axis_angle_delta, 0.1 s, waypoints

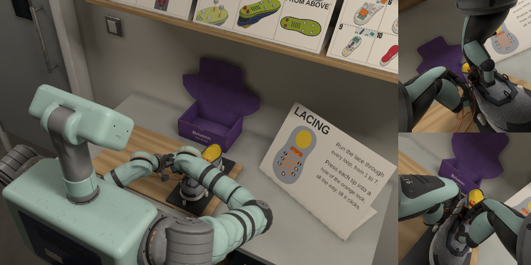R 486 16 99, 0 20 -98, 100 -6 -1, 6, tips 15 26 90, 15 53 92, 5 37 63. L 497 53 91, 34 -36 -87, -93 4 -37, 0, tips 16 -33 90, 16 -44 92, 6 -38 53. Base. Camera -366 -492 1150, 66 37 -65, 49 -87 0

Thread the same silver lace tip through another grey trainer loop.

right position: 0.0 0.0 -0.5; rotation: 0.00 0.82 -0.57 0.4; gripper: 0.5; thumb: 0.0 0.0 0.0; index: 0.0 0.0 0.0; middle: 0.0 0.0 0.0
left position: 0.0 0.0 0.0; thumb: 0.1 -1.0 -0.5; index: 0.3 1.1 -0.9; middle: 0.0 0.0 0.0
base: 0.0 -0.1 0.1
